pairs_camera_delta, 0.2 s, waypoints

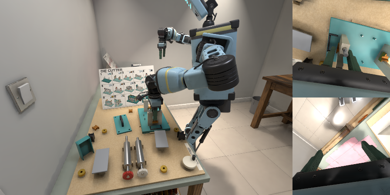R 151 -383 1279, 3 90 43, -36 41 -83, 110. L 46 105 773, 2 90 44, -15 -43 89, 33. Base. Camera 1359, -3 -90 -43

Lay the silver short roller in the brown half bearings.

R: position x=+1 y=+0 z=+0 rotation rx=+0.0 ry=+0.0 rz=+0.0 | L: position x=-2 y=-45 z=-22 rotation rx=-0.1 ry=-0.6 rz=-0.5 | base forward=+0 left=+0 turn_left=+0.0
